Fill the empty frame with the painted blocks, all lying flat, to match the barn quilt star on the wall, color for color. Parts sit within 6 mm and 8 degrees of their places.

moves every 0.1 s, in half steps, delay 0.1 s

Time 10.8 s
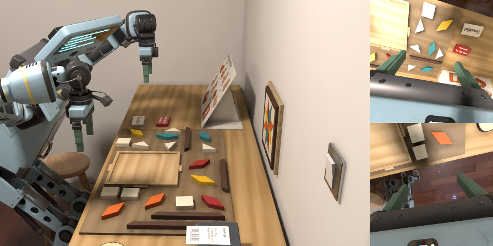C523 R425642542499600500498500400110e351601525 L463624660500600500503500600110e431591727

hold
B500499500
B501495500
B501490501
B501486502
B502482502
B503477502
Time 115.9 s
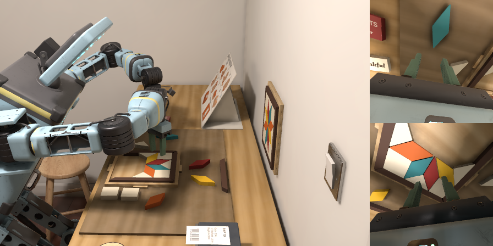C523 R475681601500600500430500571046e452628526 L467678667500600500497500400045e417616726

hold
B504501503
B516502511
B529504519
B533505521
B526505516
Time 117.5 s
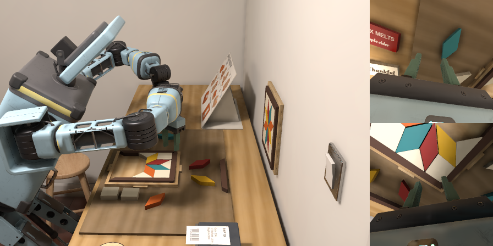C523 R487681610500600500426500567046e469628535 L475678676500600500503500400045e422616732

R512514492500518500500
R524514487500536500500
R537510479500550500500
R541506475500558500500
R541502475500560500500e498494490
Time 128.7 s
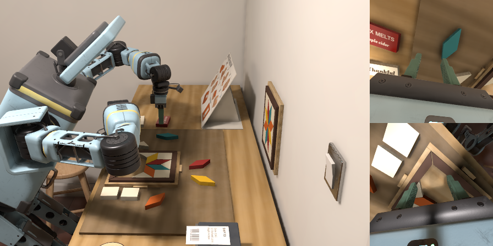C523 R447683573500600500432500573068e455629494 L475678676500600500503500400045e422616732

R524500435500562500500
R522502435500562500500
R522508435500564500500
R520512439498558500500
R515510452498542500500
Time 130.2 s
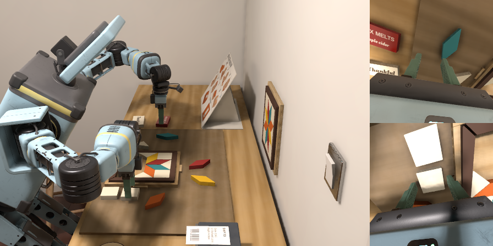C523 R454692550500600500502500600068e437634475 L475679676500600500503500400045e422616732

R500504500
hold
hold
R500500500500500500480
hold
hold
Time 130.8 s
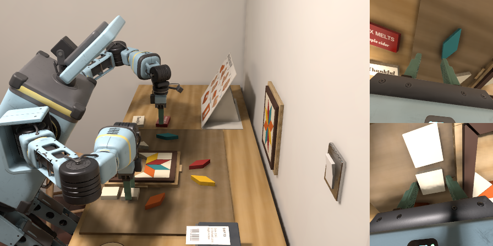C523 R454692550500600500502500600055e437635475 L475678676500600500503500400045e422616732

hold
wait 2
R500480500500500500490
R500464502
R496460516
R489468534
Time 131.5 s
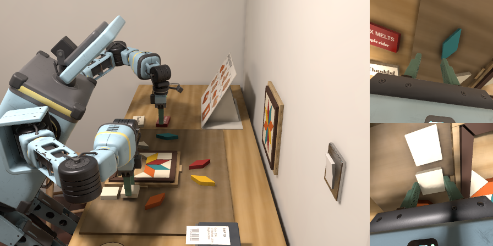C523 R454687550500600500502500600054e438632476 L475678676500600500503500400045e422616732

R482476564
R476484589e576476578
R471496603e581478598
R471506599e569486600
R478510575
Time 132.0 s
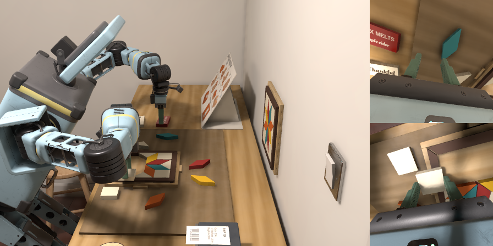C523 R448683571500600499502501600054e457627498 L475678676500600500503500400045e422616732

R487508544
R493504520
hold
R500500500
hold
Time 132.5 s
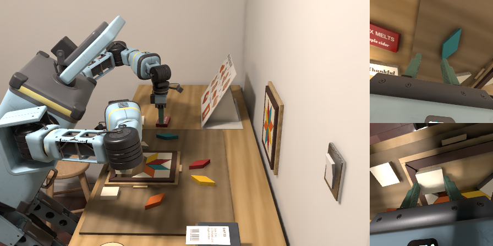C523 R446684580500600500502500600054e460627504 L475678676500600500503500400045e422616732

hold
R500504498500498500500
R500510498
R500512498
R500512498
R500510500
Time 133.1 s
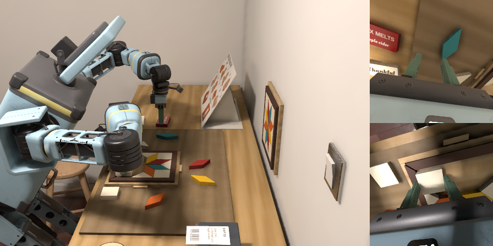C523 R446687579500600500501500600054e460629504 L475678676500600500503500400045e422616732

R498510498
R496510498
R496510496
R498508496
hold
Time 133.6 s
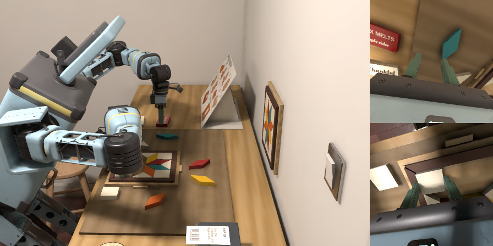C523 R445689579500600500501500600054e460631503 L475678676500600500503500400045e422616732

R500502500
hold
hold
R500500500500500500510
R500500500500500500508
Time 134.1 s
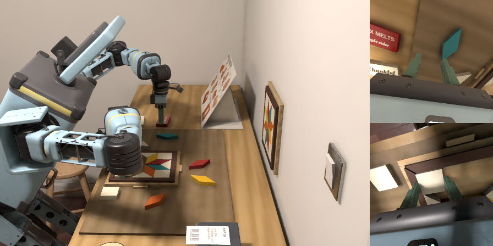C523 R445690579500600500502500600056e460631503 L475678676500600500503500400045e422616732

hold
hold
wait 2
R512486498500500500490
R530472497500502500500
R558472494500504500500
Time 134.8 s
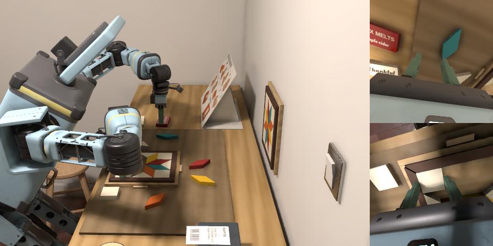C523 R447688579500600500502500600052e460629502 L475678676500600500503500400045e422616732

R582478492500504500500e490488482
R596488491500506500500
R600494489500506500500
R600498489500506500500
R600500491
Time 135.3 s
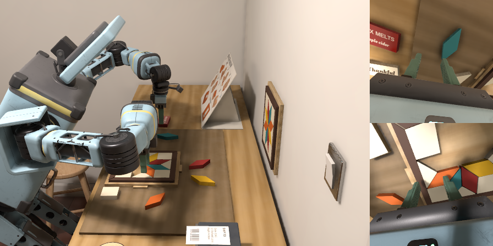C523 R470684576499600500506500600052e459629500 L475678676500600500503500400045e422616732

R600500491500506498500e508498514
R600500491500506498500
R600500491500506498500
R600504491500506500500
R596508491500506500500
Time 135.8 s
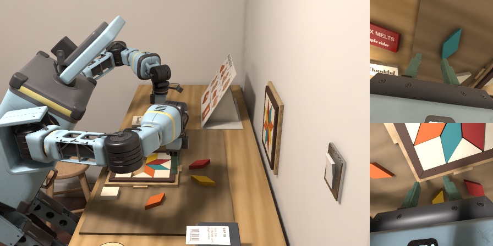C523 R498684573500600500512500599052e462631507 L475678676500600500503500400045e422616732

R590510492500504498500e517504540
R568510496500504498500e513502534
R542506497e507500522
R518504498
hold
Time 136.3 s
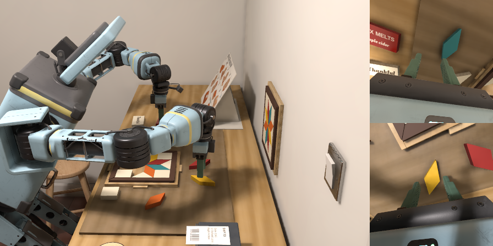C523 R516686572499600500515500599052e465631514 L475678676500600500503500400045e422616732

hold
hold
R500516502
R500532502
R500534502
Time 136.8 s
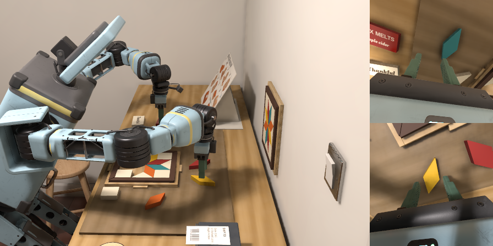C523 R516689572500600500515500599052e465633514 L475678676500600500503500400045e422616732

R500522500
R500512500
hold
hold
hold
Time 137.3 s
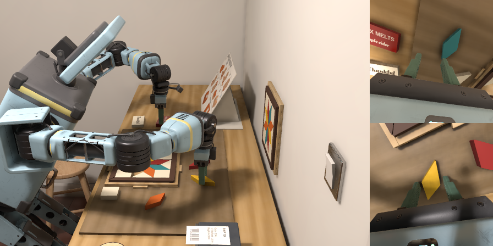C523 R516693572500600500515500599052e465635514 L475678676500600500503500400045e422616732

R500500500500500500479
hold
hold
hold
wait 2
R500482500500500500490
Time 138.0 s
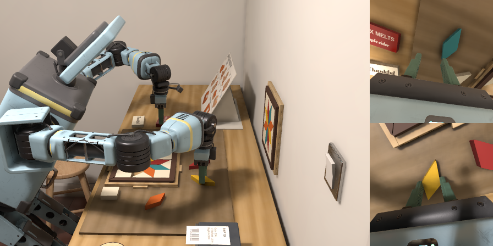C523 R516693572500600500515500599038e465635514 L475678676500600500503500400045e422616732

R498464500500502500500
R488458502500508500500
R474466505500516500500
R454472511500532500500e491478480
R434478514500548500500e487480472
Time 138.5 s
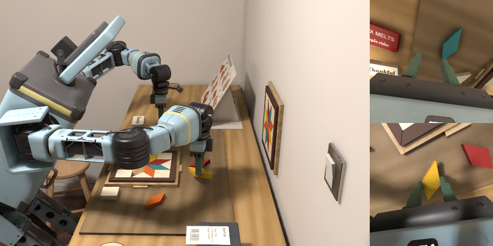C523 R511684573500600500528500596038e464630511 L475678676500600500503500400045e422616732

R422488516500556500500e489488474
R417496518500558502500e489490476
R415500518500558502500
R417498518500558502500
R417502518500560502500
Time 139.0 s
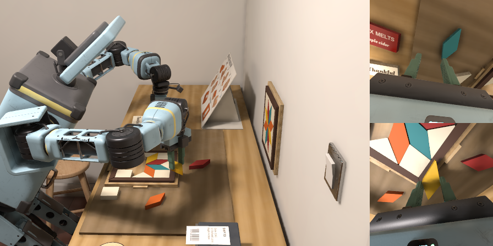C523 R488682578500600500573500568038e461627505 L475678676500600500503500400045e422616732

R417502518502560500500
R417502518502560500500e496490498
R417504518500560502500e500486504
R419508518500558502500e502488508
R426512516500554500500
